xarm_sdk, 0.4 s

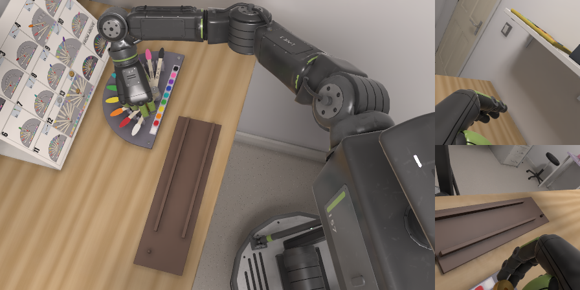R 405 -457 88, -1 1 -100, -11 99 1, 19, tips 16 30 124, 23 63 125, 6 63 125, -10 42 56, -22 42 51. L 491 129 412, 70 -62 -35, -65 -76 3, 96, tips 15 12 123, 21 -106 124, 4 -106 125, -13 -107 122, -28 -104 102. Base. Camera 309 59 1035, -6 -37 -93, -98 18 -1
right.set_servo_cartesian([405.0, -457.0, 87.9, 179.4, -0.5, -173.8])
right.set_gripper_position(164)
right.move_thumb(15.9, 29.9, 124.0)
right.move_index(23.1, 63.4, 124.7)
right.move_middle(6.1, 63.4, 125.0)
right.move_ring(-9.8, 42.4, 55.9)
right.move_little(-22.1, 41.7, 51.1)
left.set_servo_cartesian([491.4, 129.3, 411.9, 174.5, -69.6, -35.5])
left.set_gripper_position(850)
left.move_thumb(15.0, 12.0, 123.1)
left.move_index(21.1, -105.6, 124.2)
left.move_middle(4.0, -106.2, 125.3)
left.move_ring(-12.6, -106.9, 121.5)
left.move_little(-28.2, -104.4, 102.2)
base.move(0.0, 0.0, 0.0)

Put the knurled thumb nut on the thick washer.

right.set_servo_cartesian([404.9, -526.4, 81.0, 180.0, -0.9, -176.3])
right.set_gripper_position(34)
right.move_thumb(17.5, 48.5, 118.0)
right.move_index(21.7, 53.8, 121.8)
right.move_middle(5.9, 53.1, 121.0)
right.move_ring(-9.9, 41.8, 56.2)
right.move_little(-21.5, 41.0, 50.8)
left.set_servo_cartesian([491.4, 129.6, 411.9, 174.4, -69.6, -35.4])
